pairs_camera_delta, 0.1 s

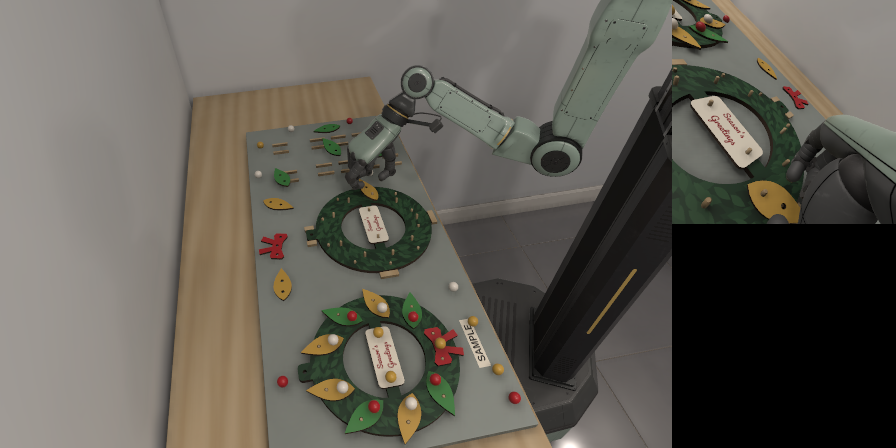R 86 -100 1098, 1 70 71, -87 36 -34, 24, tips 23 26 129, 22 86 130, 8 53 89, -14 49 79. Base. Camera 1636, -3 -69 -72

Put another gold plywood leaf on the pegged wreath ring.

position x=+7 y=-40 z=+22 rotation rx=-0.4 ry=+5.3 rz=+4.2 thumb thumb_x=+0 thumb_y=+0 thumb_z=+0 index index_x=+0 index_y=+0 index_z=+0 middle middle_x=+0 middle_y=+0 middle_z=+0 ring ring_x=+0 ring_y=+0 ring_z=+1 | base forward=+0 left=+0 turn_left=+0.0
